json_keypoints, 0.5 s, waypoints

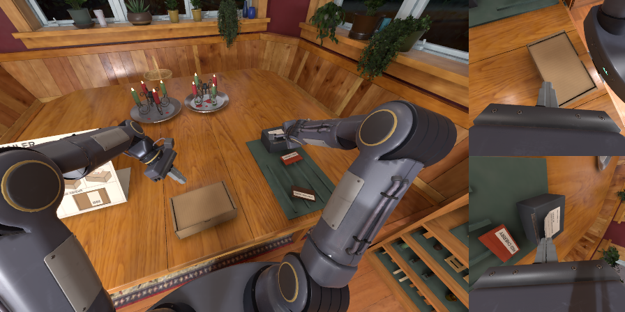R 580 -437 901, 69 -26 -68, 70 1 71, 0. L 455 44 916, -22 -48 -85, -91 42 0, 0. Base. Head -17 46. Camera 50 -25 1420, 66 -20 -72, -29 -96 0
{"right": {"points": [497.8, -405.7, 982.1, 573.2, -436.9, 893.6, 587.3, -436.7, 907.8]}, "left": {"points": [481.5, 101.8, 1017.9, 445.5, 48.0, 916.3, 463.6, 39.6, 916.3]}, "base": [0.0, 0.0, 0.000], "head": [-0.298, 0.804]}

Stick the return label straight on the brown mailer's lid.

{"right": {"points": [516.2, -405.4, 1043.5, 591.6, -437.0, 955.1, 605.7, -436.7, 969.3]}, "left": {"points": [481.6, 101.6, 1017.8, 445.6, 47.8, 916.2, 463.8, 39.4, 916.2]}, "head": [-0.295, 0.804]}
